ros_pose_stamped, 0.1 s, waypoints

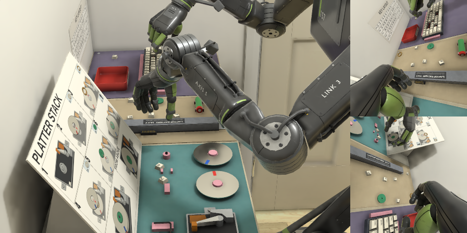R 475 -283 932, 25 -10 -96, 62 78 8, 17, tips 17 24 107, 17 69 107, 6 44 74, -10 41 66, -21 39 60. L 488 4 905, 0 0 -100, -59 81 0, 44, tips 15 -17 124, 21 -77 125, 4 -77 125, -12 -78 122, -27 -79 109. Base. Camera 489 1059 1523, -3 -86 -52, -100 5 -3
right_pose: {position: {x: 0.4752, y: -0.2833, z: 0.9323}, orientation: {x: 0.332, y: 0.933, z: -0.004, w: 0.136}}
right_gripper: {position: 0.0171}
right_thumb: {thumb_x: 0.0171, thumb_y: 0.0242, thumb_z: 0.1065}
right_index: {index_x: 0.0170, index_y: 0.0690, index_z: 0.1075}
right_middle: {middle_x: 0.0063, middle_y: 0.0435, middle_z: 0.0742}
right_ring: {ring_x: -0.0097, ring_y: 0.0405, ring_z: 0.0662}
right_little: {little_x: -0.0214, little_y: 0.0391, little_z: 0.0596}
left_pose: {position: {x: 0.4883, y: 0.0037, z: 0.9051}, orientation: {x: 0.310, y: -0.951, z: 0.000, w: 0.003}}
left_gripper: {position: 0.0443}
left_thumb: {thumb_x: 0.0149, thumb_y: -0.0174, thumb_z: 0.1245}
left_index: {index_x: 0.0209, index_y: -0.0766, index_z: 0.1253}
left_middle: {middle_x: 0.0041, middle_y: -0.0768, middle_z: 0.1253}
left_ring: {ring_x: -0.0124, ring_y: -0.0776, ring_z: 0.1217}
left_little: {little_x: -0.0273, little_y: -0.0794, little_z: 0.1094}
base: {forward: 0.0000, left: 0.0000, turn_left: 0.000}

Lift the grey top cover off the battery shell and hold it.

right_pose: {position: {x: 0.4825, y: -0.2732, z: 0.9332}, orientation: {x: 0.231, y: 0.959, z: -0.002, w: 0.166}}
right_gripper: {position: 0.0180}
right_thumb: {thumb_x: 0.0174, thumb_y: 0.0240, thumb_z: 0.1066}
right_index: {index_x: 0.0169, index_y: 0.0689, index_z: 0.1075}
right_middle: {middle_x: 0.0063, middle_y: 0.0435, middle_z: 0.0743}
right_ring: {ring_x: -0.0098, ring_y: 0.0408, ring_z: 0.0662}
right_little: {little_x: -0.0214, little_y: 0.0391, little_z: 0.0600}
left_pose: {position: {x: 0.4867, y: -0.0222, z: 0.8983}, orientation: {x: 0.205, y: -0.979, z: 0.000, w: 0.003}}
left_thumb: {thumb_x: 0.0153, thumb_y: -0.0172, thumb_z: 0.1246}
left_index: {index_x: 0.0209, index_y: -0.0768, index_z: 0.1257}
left_middle: {middle_x: 0.0041, middle_y: -0.0770, middle_z: 0.1254}
left_ring: {ring_x: -0.0124, ring_y: -0.0777, ring_z: 0.1216}
left_little: {little_x: -0.0273, little_y: -0.0795, little_z: 0.1087}
base: {forward: -0.0002, left: -0.0004, turn_left: 0.000}
